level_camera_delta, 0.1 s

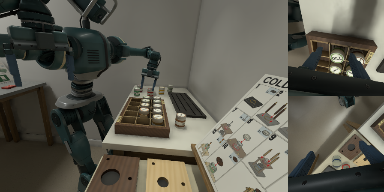R -259 84 362, -1 100 0, 65 0 76, 110. L 34 229 854, -17 97 -19, 97 13 -20, 66. Base. Camera 347, 2 32 95, 100 -5 0

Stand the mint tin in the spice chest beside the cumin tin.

R500500500 L488500544491515500501
